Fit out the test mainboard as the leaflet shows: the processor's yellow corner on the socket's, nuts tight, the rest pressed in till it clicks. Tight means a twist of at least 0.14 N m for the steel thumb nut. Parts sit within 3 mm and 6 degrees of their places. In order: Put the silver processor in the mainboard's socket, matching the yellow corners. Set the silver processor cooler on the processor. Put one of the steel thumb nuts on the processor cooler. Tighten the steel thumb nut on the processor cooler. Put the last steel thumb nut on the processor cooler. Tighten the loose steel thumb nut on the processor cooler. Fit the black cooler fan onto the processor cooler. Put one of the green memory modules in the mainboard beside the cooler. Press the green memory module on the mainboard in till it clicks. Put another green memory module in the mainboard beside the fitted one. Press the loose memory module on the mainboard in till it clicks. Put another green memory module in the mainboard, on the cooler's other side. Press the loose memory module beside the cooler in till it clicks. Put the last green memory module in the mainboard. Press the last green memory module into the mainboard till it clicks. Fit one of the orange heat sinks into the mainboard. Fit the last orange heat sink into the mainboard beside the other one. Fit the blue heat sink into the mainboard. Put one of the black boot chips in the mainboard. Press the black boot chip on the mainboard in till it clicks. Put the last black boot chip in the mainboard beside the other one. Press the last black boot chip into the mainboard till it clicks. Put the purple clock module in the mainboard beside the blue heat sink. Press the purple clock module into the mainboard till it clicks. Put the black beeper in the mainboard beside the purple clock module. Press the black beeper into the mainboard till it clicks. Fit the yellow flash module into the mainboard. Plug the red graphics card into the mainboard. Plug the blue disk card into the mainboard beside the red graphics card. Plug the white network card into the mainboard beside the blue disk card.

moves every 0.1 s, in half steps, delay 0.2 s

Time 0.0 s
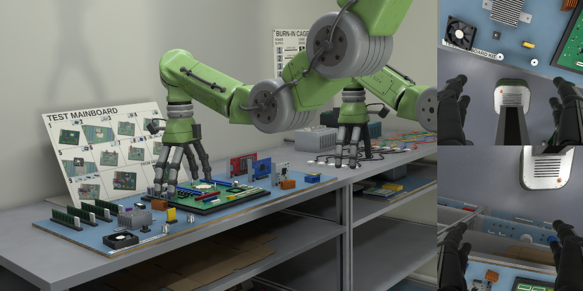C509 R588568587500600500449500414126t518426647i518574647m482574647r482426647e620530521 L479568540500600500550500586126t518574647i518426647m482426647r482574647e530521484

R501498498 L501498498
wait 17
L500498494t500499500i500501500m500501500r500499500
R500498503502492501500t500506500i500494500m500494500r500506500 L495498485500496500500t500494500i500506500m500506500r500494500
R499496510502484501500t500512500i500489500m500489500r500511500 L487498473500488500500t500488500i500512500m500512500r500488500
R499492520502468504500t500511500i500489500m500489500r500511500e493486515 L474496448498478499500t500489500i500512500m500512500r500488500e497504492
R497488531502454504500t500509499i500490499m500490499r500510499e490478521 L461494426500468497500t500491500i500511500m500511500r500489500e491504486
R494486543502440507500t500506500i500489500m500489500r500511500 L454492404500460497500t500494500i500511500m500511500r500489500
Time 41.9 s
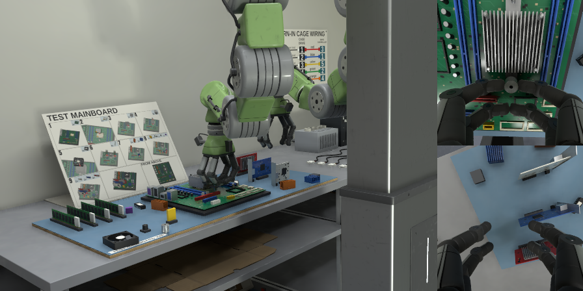C509 R546570676500600500412500452056t519464646i518536647m482536647r482464647e578531610 L499589614498600501571501571015t518517630i518485631m482492628r482507628e516532538

Lt500503500m500491502r500510502
Lt500501500m500492502
Lr500504502
Lm500498501r500502501
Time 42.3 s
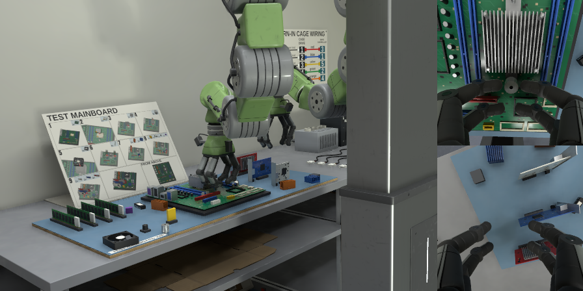C509 R546570676500600500412500452056t519464646i518536647m482536647r482464647e578531610 L499589614498600501571501571024t518521630i518481630m482484629r482516629e516532538

Lm500499501
L500500500499500499500
hold
L499498501500500497500
L499500501500500497500
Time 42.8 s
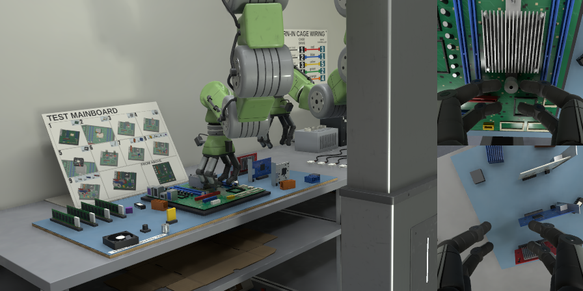C509 R546570676500600500412500452056t519464646i518536647m482536647r482464647e578531610 L499589614499600501571501571024t518520630i518480630m482481630r482519630e515531539

L494500500
L489500500
L488498486
L498498459
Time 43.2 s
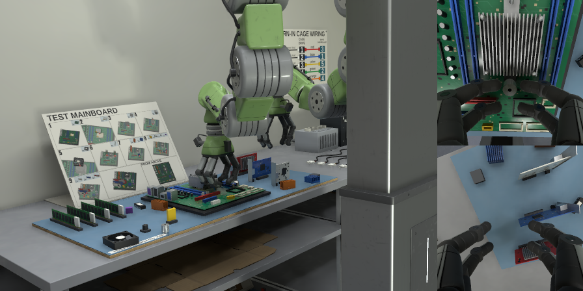C509 R546570676500600500412500452056t519464646i518536647m482536647r482464647e578531610 L498589615500600500571500571024t518520630i518480630m482481631r482519630e515531540

L518498461
L537502496t500496499
L529500536t500494499
L504498559t500498500
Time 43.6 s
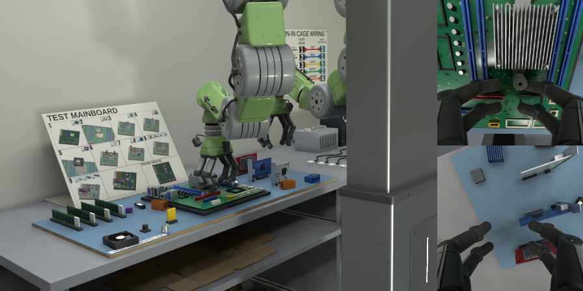C509 R546570676500600500412500452056t519464646i518536647m482536647r482464647e578531610 L498589611500600500571500571028t518524632i518480630m482481631r482519630e516532535

L474498542
L456496502t500501500i500507499
L468500458i500509498
L494498434
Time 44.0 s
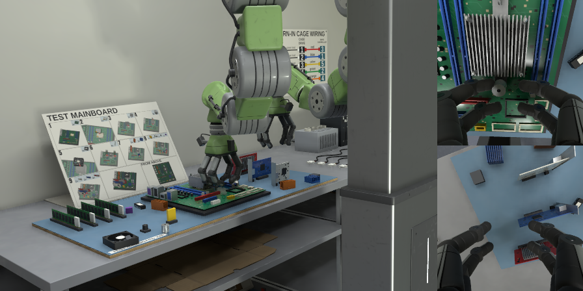C509 R546570675500600500412500452056t519464646i518536647m482536647r482464647e578531610 L500589619500600500570500571029t518519631i518474632m482481631r482519630e515530543

L524498451i500501500
L542502493t500495498i500499500
L532500536t500493497
L506498561t500498499
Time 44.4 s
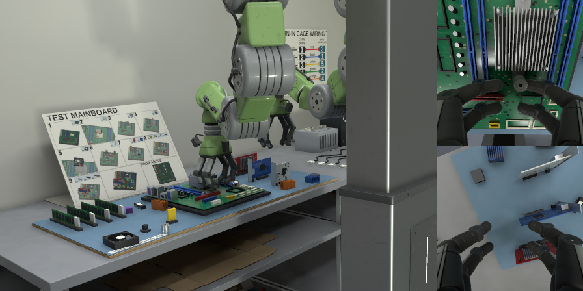C509 R547570676500600500412500452056t519464646i518536647m482536647r482464647e578531610 L498589611500600500571500571027t518525632i518482630m482481631r482519630e516532535

L474500542i500499500
L456496502
L468500458i500508497
L494498434t500501500
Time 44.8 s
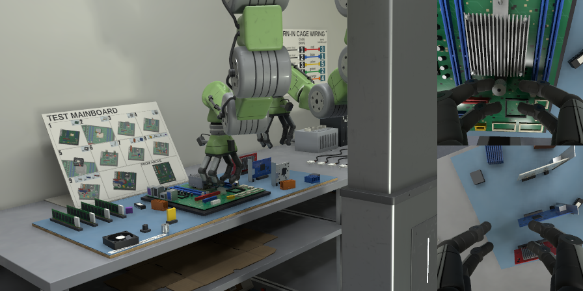C509 R546570675500600500412500452056t519464646i518536647m482536647r482464647e578531610 L500589619500600500570500571029t518519630i518474632m482481631r482519630e515530543

L524498451i500502500
L544502492t500495498i500500501
L532500536t500494498i500499501
L503500561t500498500
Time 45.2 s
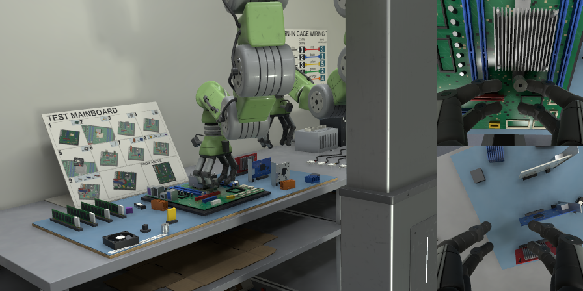C509 R547570676500600500412500452056t519464646i518536647m482536647r482464647e578531610 L498589611500600500571500571027t519525632i518481630m482481631r482519630e516532535

L474500542
L456496502
L468498458i500508497
L494498434
